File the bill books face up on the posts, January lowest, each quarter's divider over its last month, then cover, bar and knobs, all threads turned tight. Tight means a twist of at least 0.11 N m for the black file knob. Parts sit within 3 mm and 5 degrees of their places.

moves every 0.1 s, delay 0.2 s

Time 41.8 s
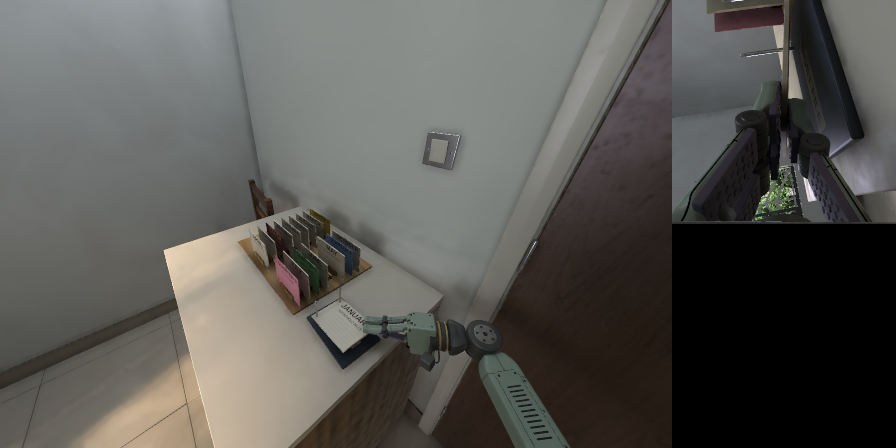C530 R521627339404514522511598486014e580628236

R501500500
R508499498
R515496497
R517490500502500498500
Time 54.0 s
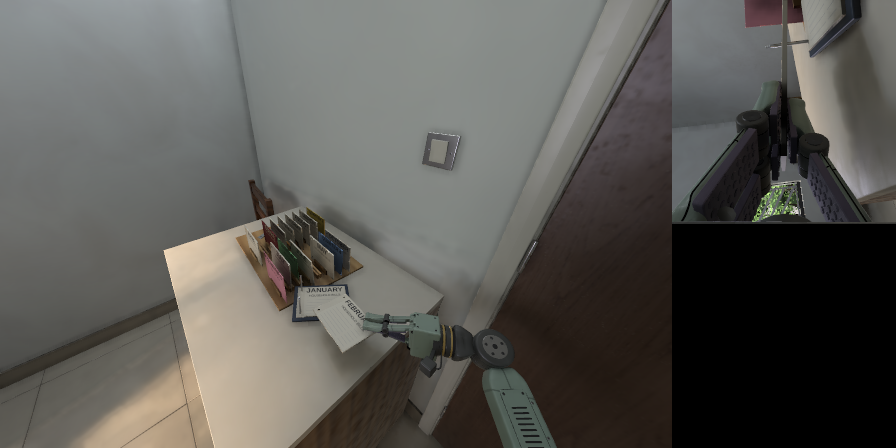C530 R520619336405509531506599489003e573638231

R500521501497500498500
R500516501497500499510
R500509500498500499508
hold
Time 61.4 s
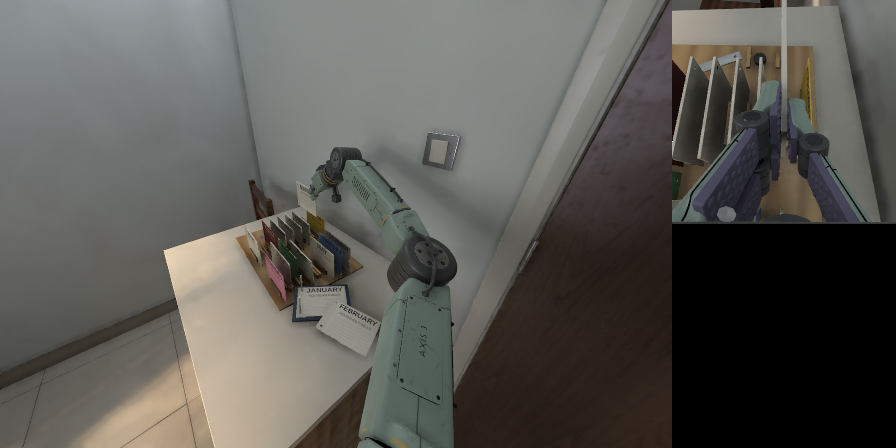C530 R479579444456566561581499559003e537567327

R516500459490501513500e544507480
R523499449489501516500e553512472
R522499446488501516500
R520500446487501516500
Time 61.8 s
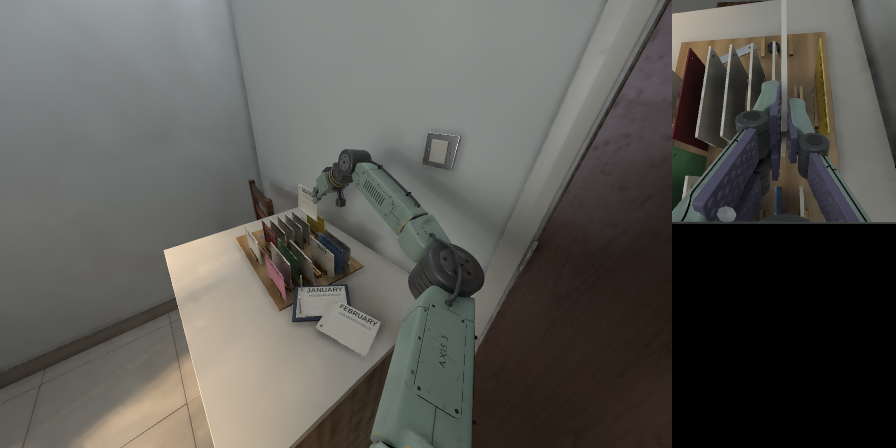C530 R484578431448564556581517557003e551569320

R520500446487501515500
R522501445488501515500e539521464
R522502445488501515500e536523462
R521503446488500515500e532525462
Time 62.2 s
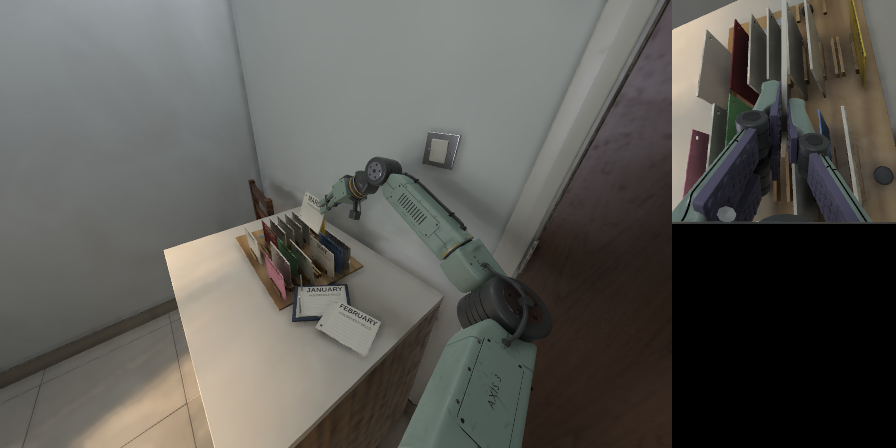C530 R493578409435560547576542550003e569577306

R521504447488500516500e528529460
R521505447488501516500e525531458
R521506447488501515500e520532459
R521509447488501515500e517534456
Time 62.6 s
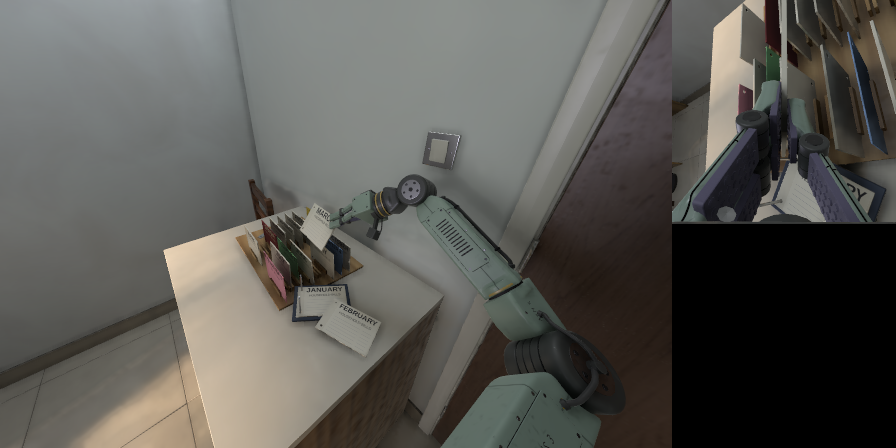C530 R501580387424551539565565540003e581589289

R521511447487501516500e513537454
R520514448487501516500e508539453
R520517449487501516500e503542452
R519520452488500516500e498542452
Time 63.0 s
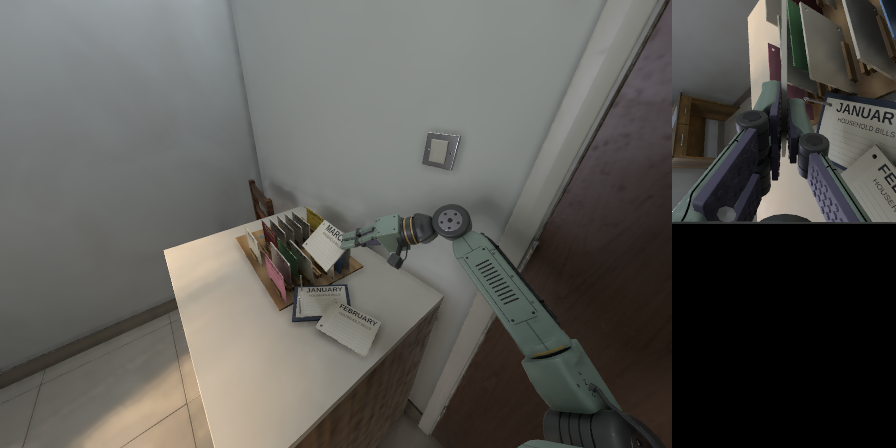C530 R510584365415540534549583525003e587604270

R518522455488501516500e493541453
R517526458488501516500e487543453
R515530462487501516500e482543456
R514535466487500516500e477542458
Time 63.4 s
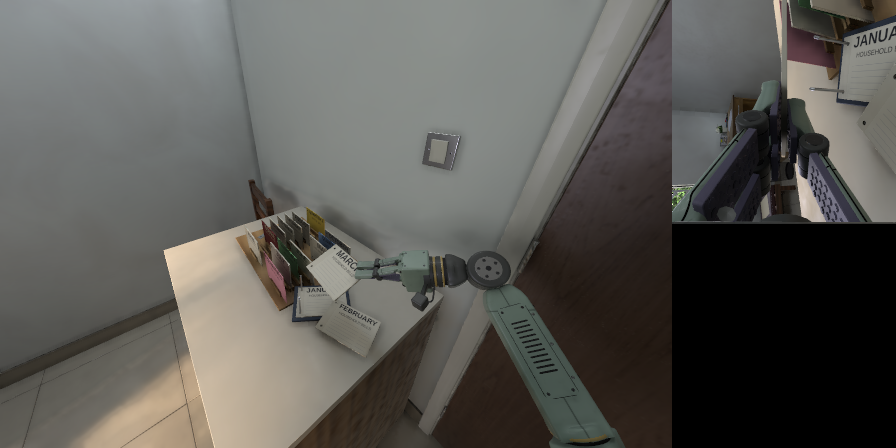C530 R518595345407523530526596508003e585621249

R512537470488500515500e474538463
R508534479491501512500e476530471
R504528488494500507500
R502516495
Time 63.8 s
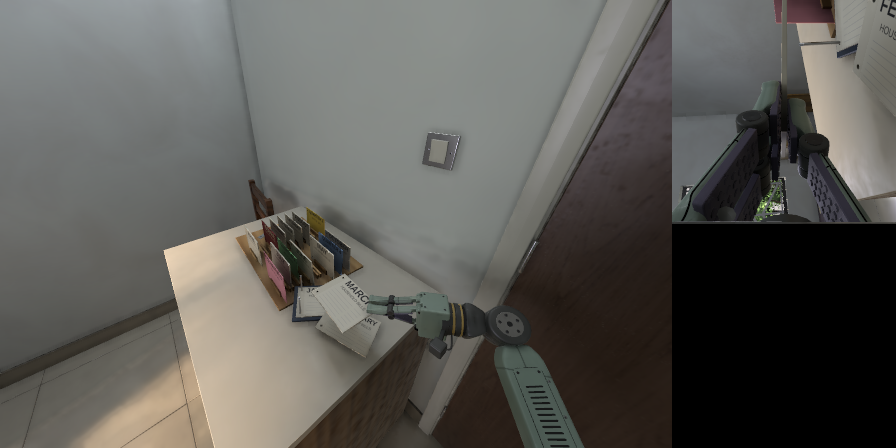C530 R522609334405509529507600493003e574637234

R501506498499500501500
hold
R499500500500500500500
R500500502500499500500
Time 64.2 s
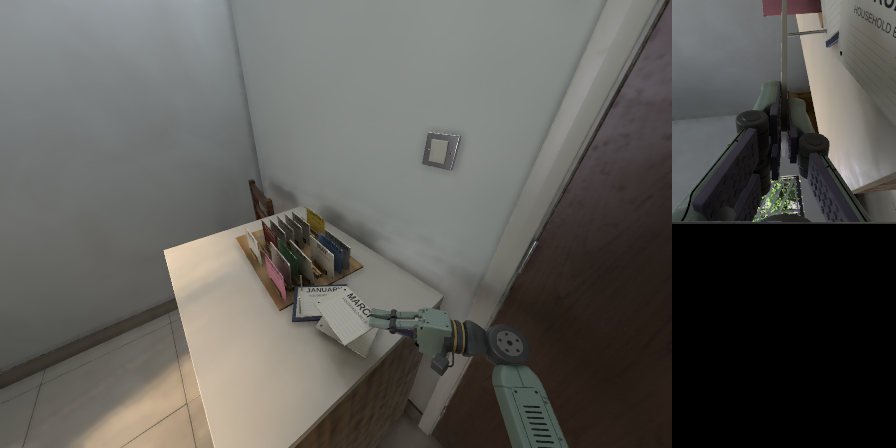C530 R523611333405508529505599491003e572640232

R502499509500493500500
R503498517500486500500
R504497523500483500500
R503497524500483500500
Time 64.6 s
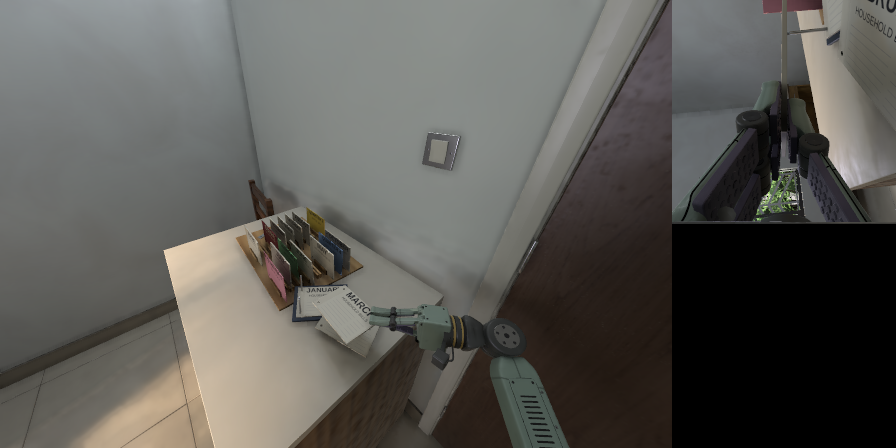C530 R524611338402508516507599492003e575636240

R503499522500484500500
R503502521500484500500
R504503521500485500500e501478548
R503503519500486500500e499478543
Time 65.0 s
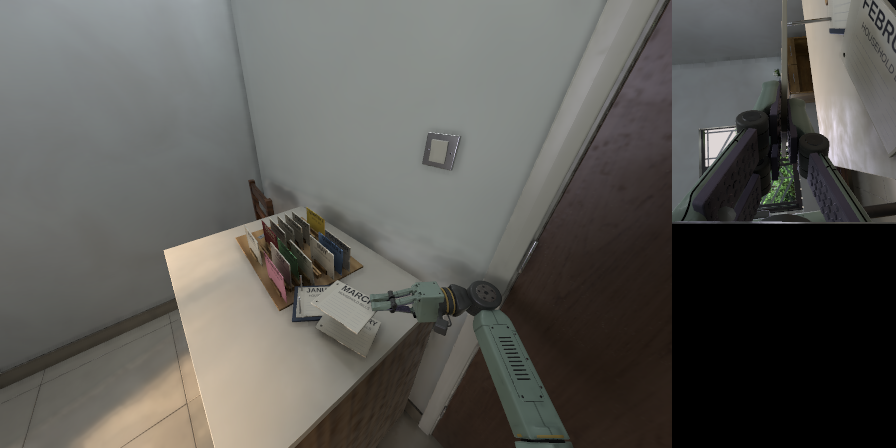C530 R525611347401508491509599494003e579628262

R502501512500491500500e498486528
hold
R500500500
hold
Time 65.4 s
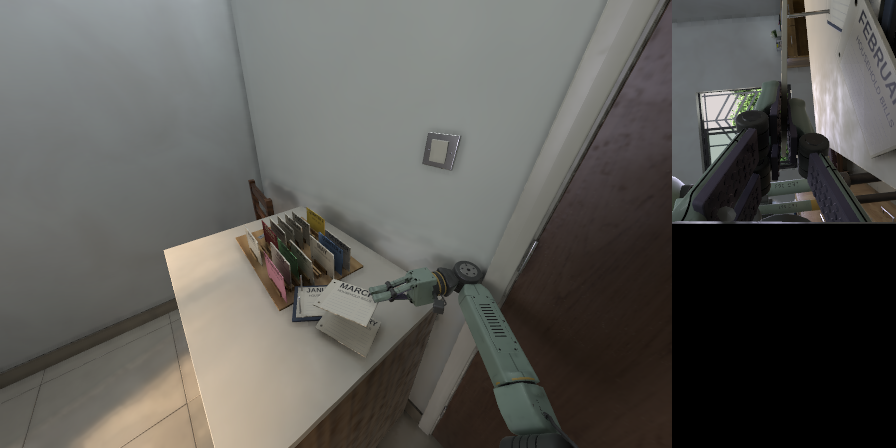C530 R526611352402508480509599495003e578622275

hold
R499503499499501500500
R499506499499502500500
R499508499
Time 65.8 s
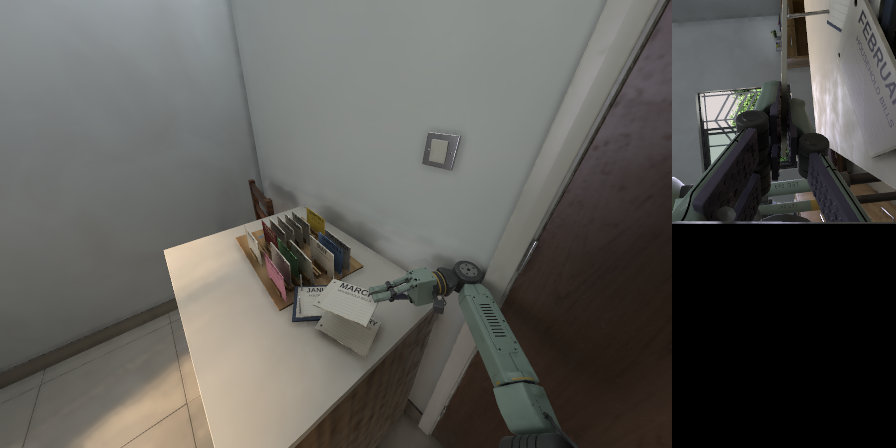C530 R526612351402508481509599494003e579622274

R500509500
R500512500499500499500
R500514500
R500510500499500499500
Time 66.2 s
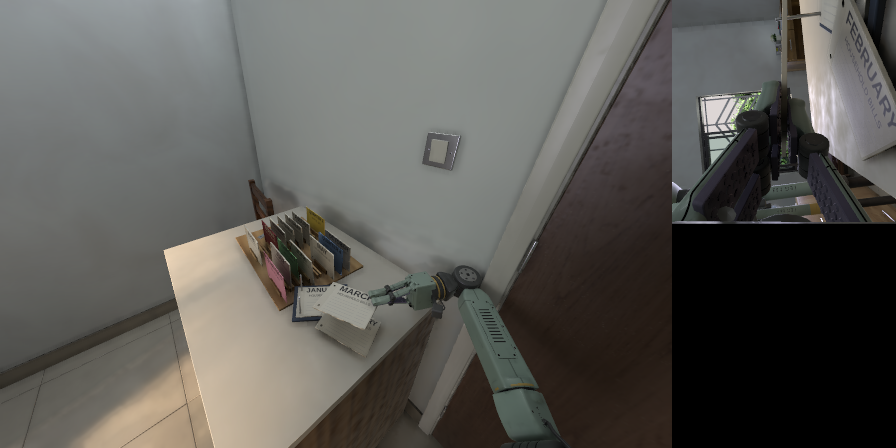C530 R526616351402508482510599494003e578624273

R500505500
hold
hold
hold
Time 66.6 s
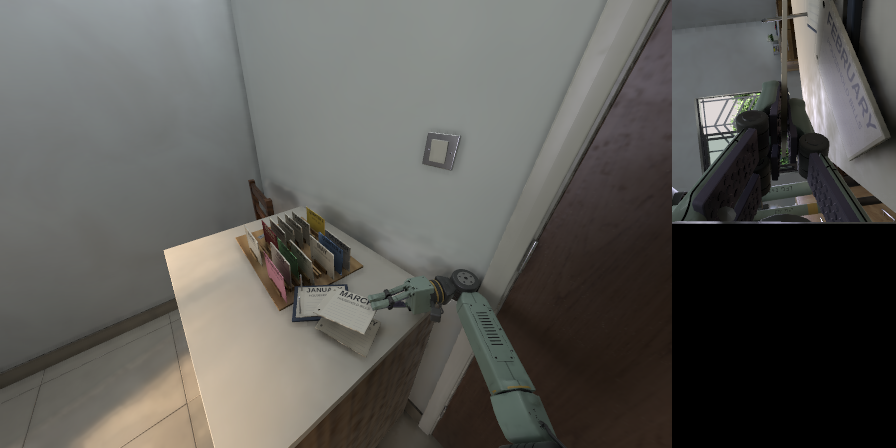C530 R526619351402509482511599493003e577625273

R500499500
R500498500
R500498500
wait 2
R500509500499500499500
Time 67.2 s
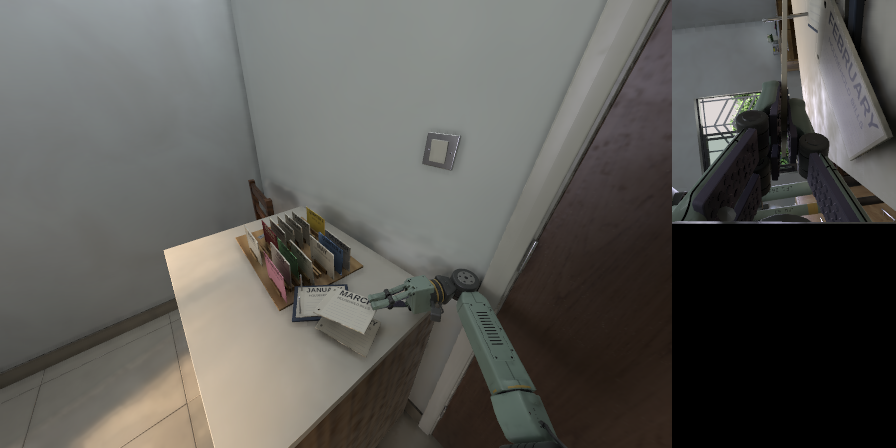C530 R526618351402509482511599493003e577625273

R500518500498500497500
R499520500498500497500e500501499
R499516500499500497510
R500509500499500498508
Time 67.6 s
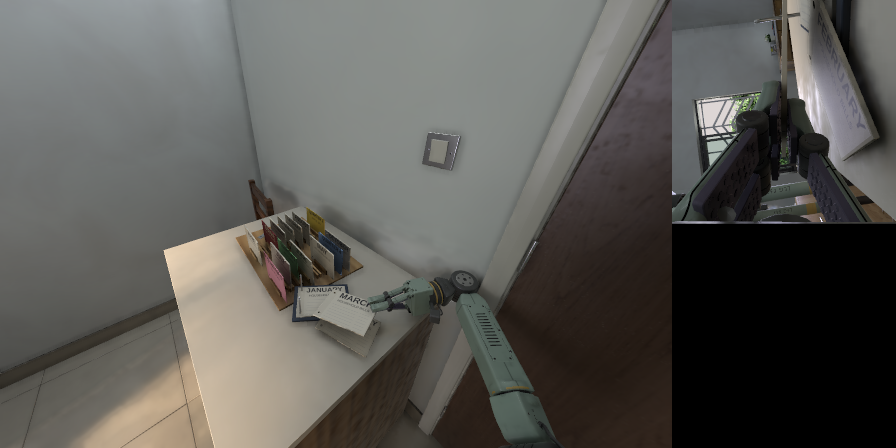C530 R525624351402512482513599491003e577626273

hold
hold
R501499500
R508498502
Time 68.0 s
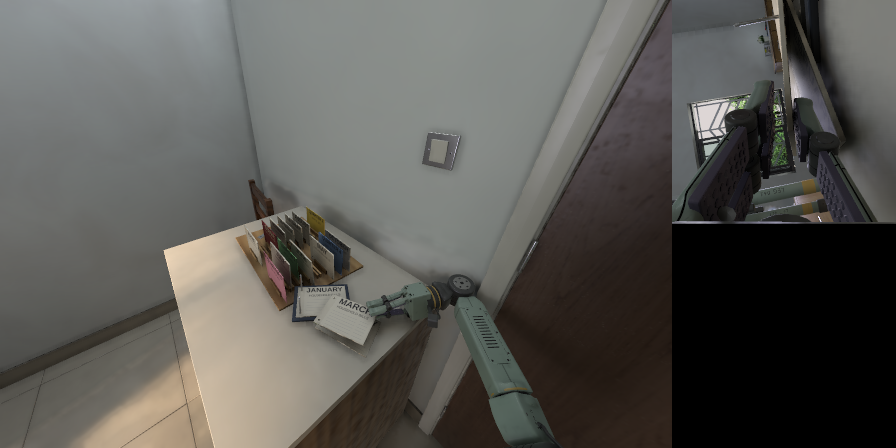C530 R526626351403513482515598490014e577626273

R515497503501500500500
R519495505503501498500
R516491507506501495500
R500501500500500500500
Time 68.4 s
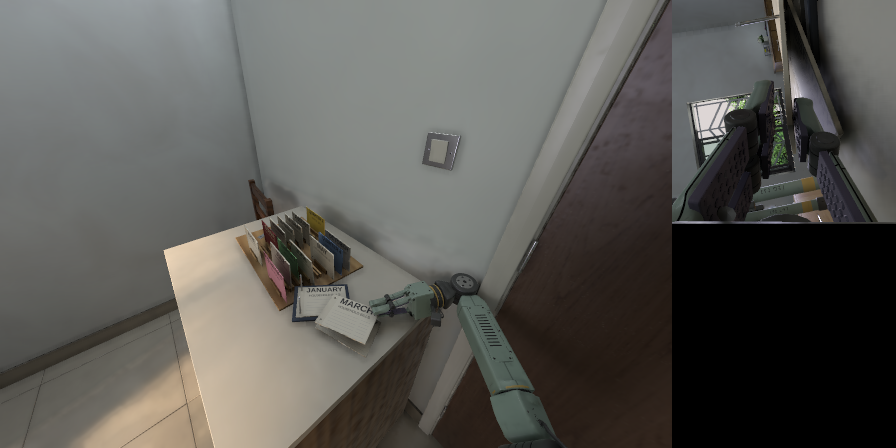C530 R529625352403513482515598490014e578625274

hold
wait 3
R499500500505495502500
R498500499509491503486
R501501501500500500500
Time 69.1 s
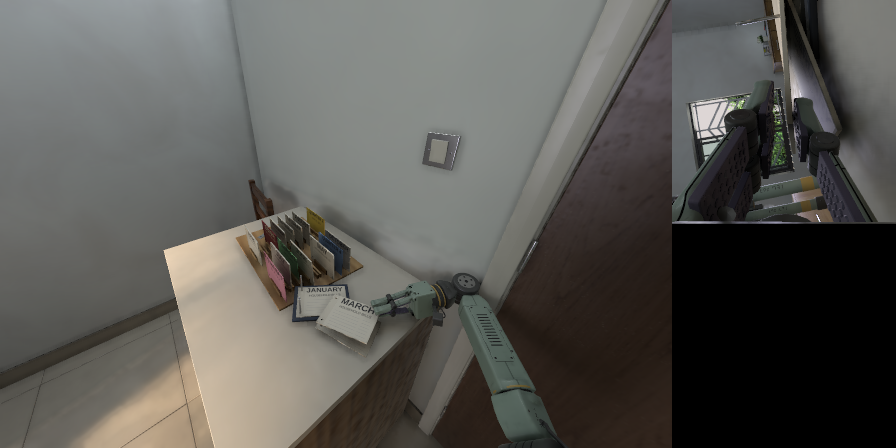C530 R529625352403513482515598491014e577625274

R501501500
hold
hold
hold
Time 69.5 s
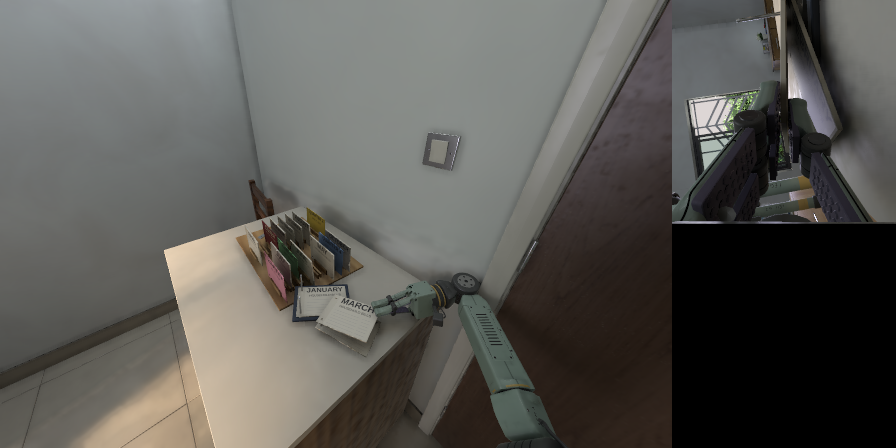C530 R529625352403513481515599492004e577625274

R497499498
R493496494
R488489490
R485482488
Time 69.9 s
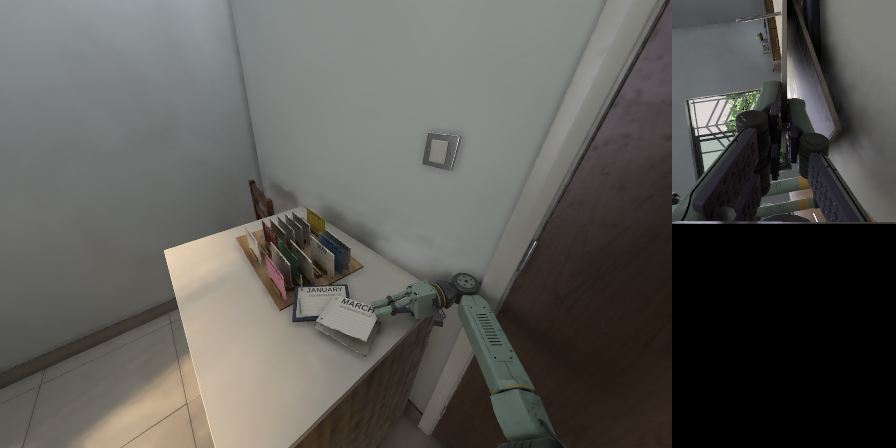C530 R527625350403513481515599492003e577625272

R484479487
R485479487
R490486492e503498493
R496494497
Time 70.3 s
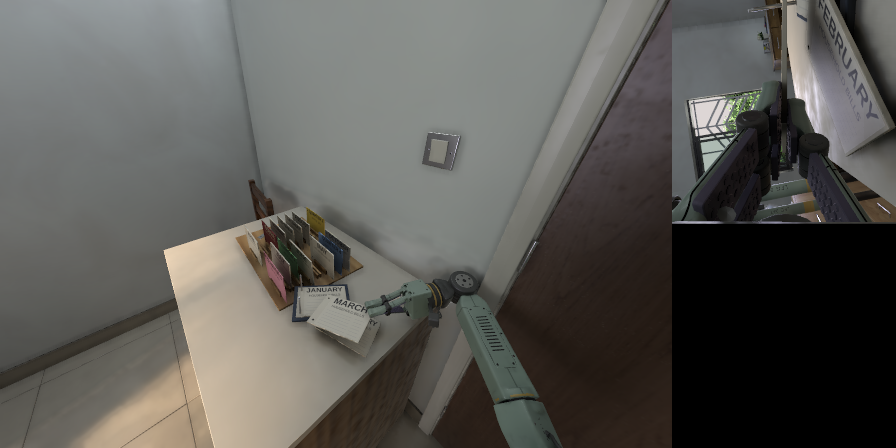C530 R522618346403514481515598492003e578626268

hold
hold
hold
hold
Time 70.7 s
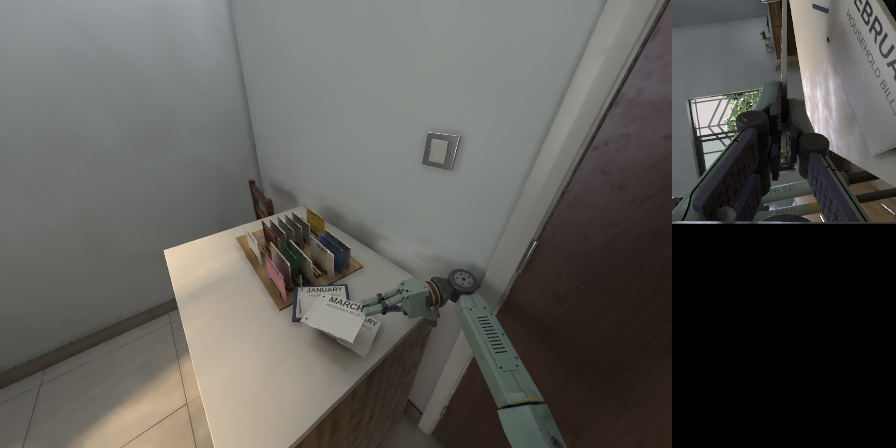C530 R520615345403513481515599492003e579626267

R500501500
hold
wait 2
R505503503501508501500
R511506505502516502500
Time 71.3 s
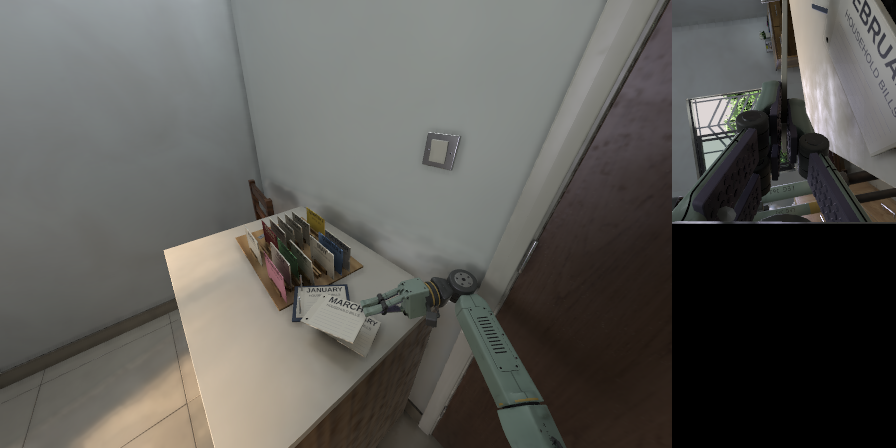C530 R520616345403513482515599492003e579626267

R515508506502519502500
R517507506502519502500
R520507507503519502500e495514469
R524506507503519502500
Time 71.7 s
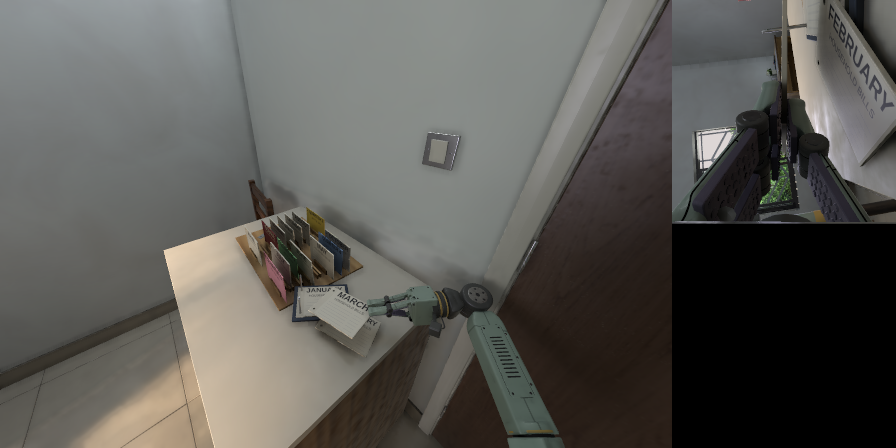C530 R525618347401511506511599492003e577633256

R527506506503519501500
R528506505502519501500
R531506504502520502500
R534505503503520502500e488513473
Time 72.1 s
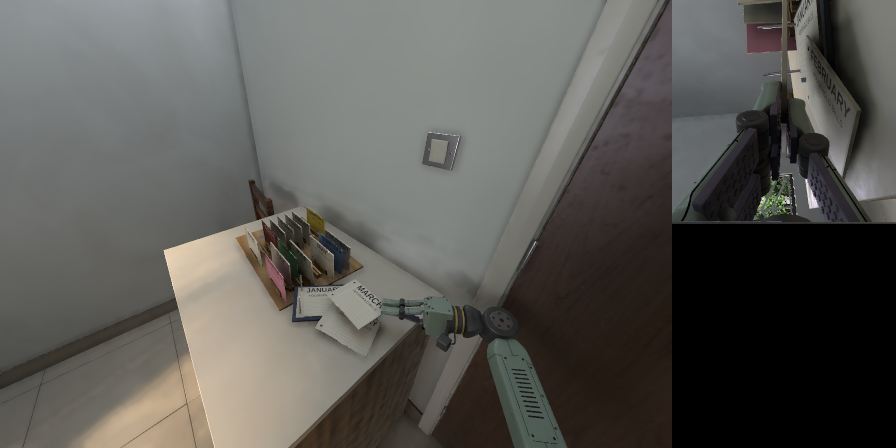C530 R536621349406508533507600493003e574638244

R537505501503519502500e488511474
R538505500502518502500e487510477
R542505499502519502500e485512479
R543505497503519501500e485512480
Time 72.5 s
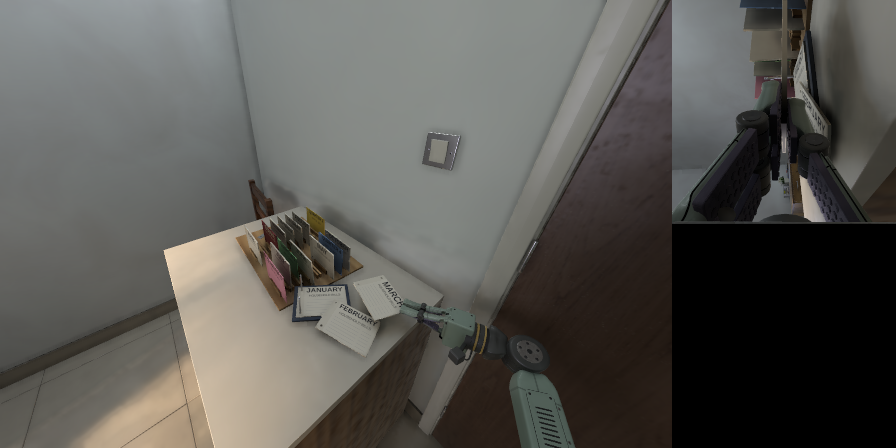C530 R551623350419504558502600496003e569644233

R540510496503517501500e484512483
R534515496502514501500e484511487
R521522497501509501500e485511493
R508525499
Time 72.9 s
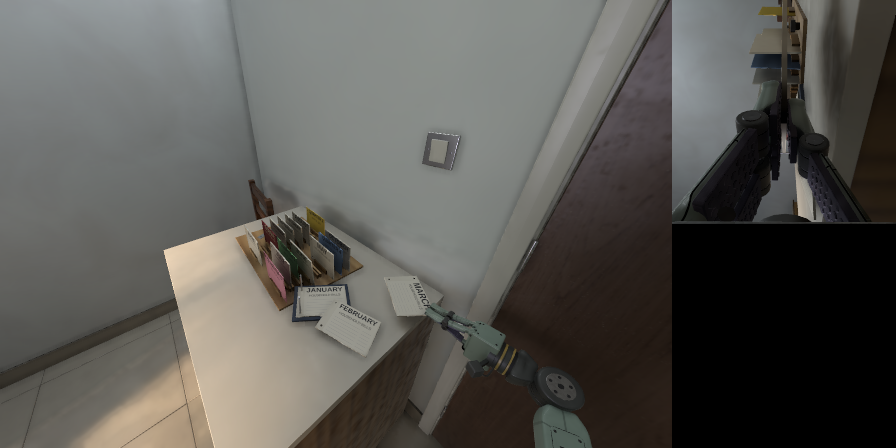C530 R569628348437500577499600500003e562648226

R500522500
R499514500499500500514
R499507500
hold
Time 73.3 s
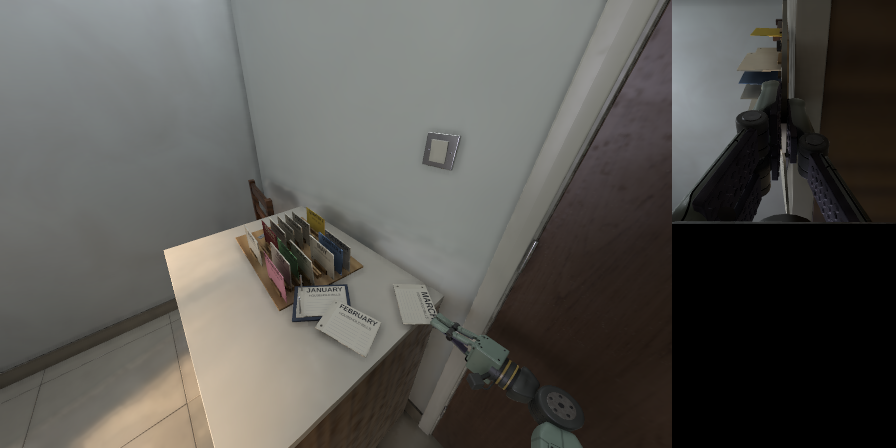C530 R570636348438500578499600499007e558652226

hold
hold
hold
R501499499
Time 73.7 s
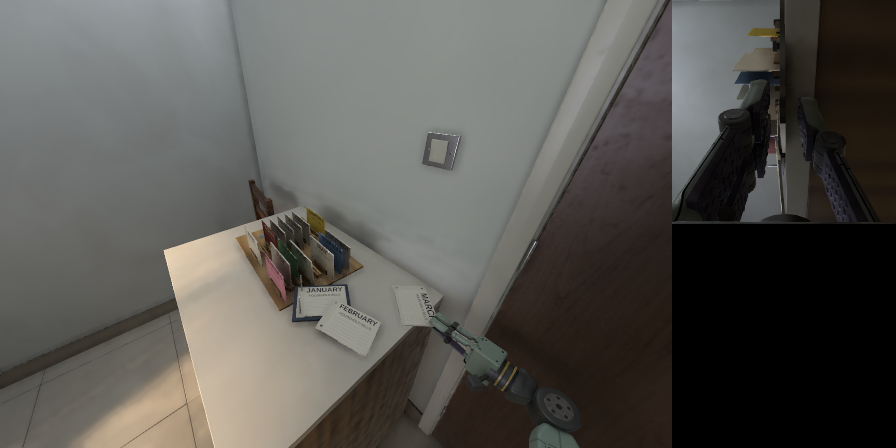C530 R570637348438500578499600499020e558652226

R505500494
R510500488
R515500481
R517497478
R515484482e507491490
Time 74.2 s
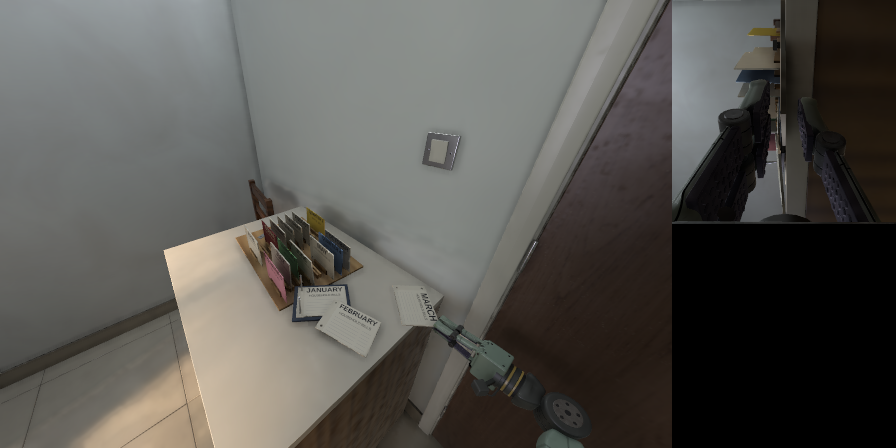C530 R573636344438500578499600499020e558652224

R509469490e513486492
R503459496e516484494
R500459499e515486497
R499473500e509491499
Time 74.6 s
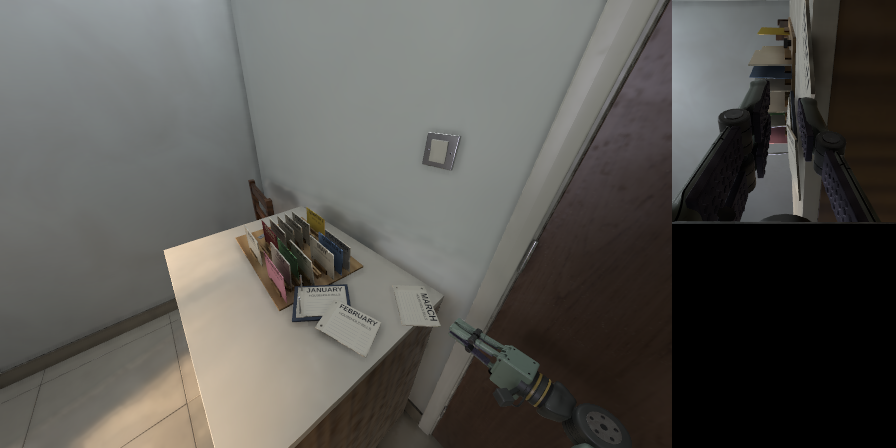C530 R577623339438501578499600499020e562647221

R500490500501500500500
hold
hold
hold
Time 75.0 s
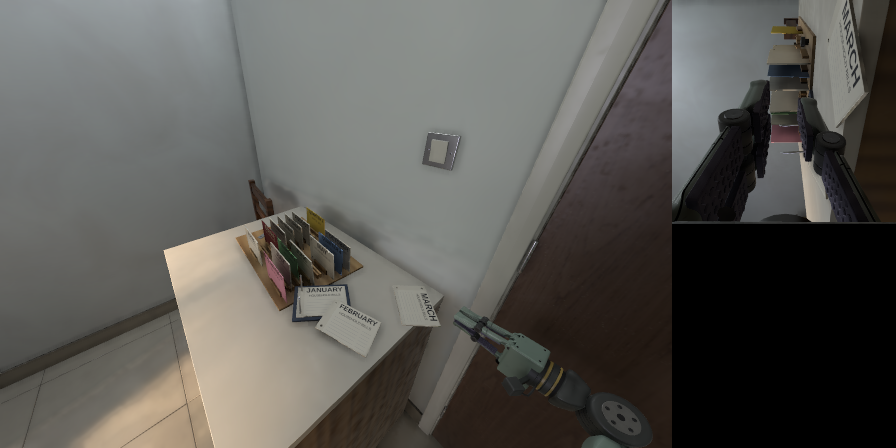C530 R577619339438500578499600499020e564644221

R500500500
R500500500504500496540
R500500500510500487540
R500500500515500481540
R500500500517500478540e496506506
